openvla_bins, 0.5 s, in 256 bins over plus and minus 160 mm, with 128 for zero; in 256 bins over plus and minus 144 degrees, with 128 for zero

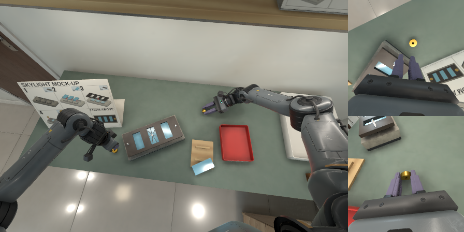R 191 -34 900, -79 36 50, -17 -90 39, 27. L -293 141 729, 0 40 92, -79 -56 24, 18. Base. Camera 844, 0 -40 -92

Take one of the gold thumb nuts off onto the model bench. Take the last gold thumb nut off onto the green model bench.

127 130 120 131 144 122 51 128 128 128 128 128 128 49 128 128 128
